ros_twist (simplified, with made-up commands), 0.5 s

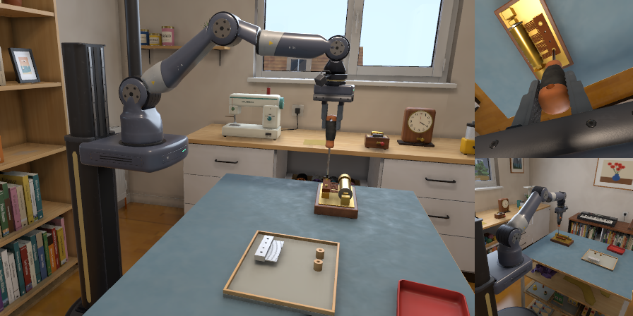R 698 45 242, 1 1 -100, -99 11 -1, 31. Base. Camera 779 -1085 422, -31 92 -26, 95 32 2

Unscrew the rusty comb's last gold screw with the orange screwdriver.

twist: {linear: {x: -0.003, y: -0.001, z: 0.000}, angular: {x: -0.01, y: -0.01, z: 2.07}}
gripper: {position: 0.021}
cmd_vel: {linear: {x: 0.000, y: 0.000}, angular: {z: 0.000}}
